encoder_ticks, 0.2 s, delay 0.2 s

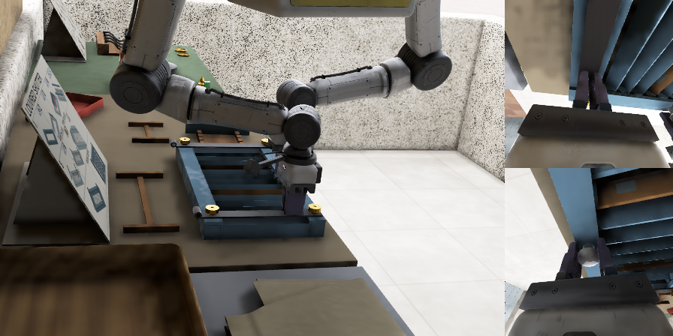R joints 17 38 -81 115 22 -80 98, 208 -132 856, 0 0 -100, 33 94 0, 28. L joints 32 5 -127 108 22 -85 19, 32 -21 856, 0 0 -100, 95 -33 0, 7. Torso joints 557. Base. Camera -954 761 1412, 77 -53 -36, -53 -84 9
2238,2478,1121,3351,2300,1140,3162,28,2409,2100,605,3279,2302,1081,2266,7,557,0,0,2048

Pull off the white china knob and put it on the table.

2253,2488,1116,3393,2311,1110,3177,0,2409,2101,604,3278,2301,1080,2267,8,556,0,0,2048
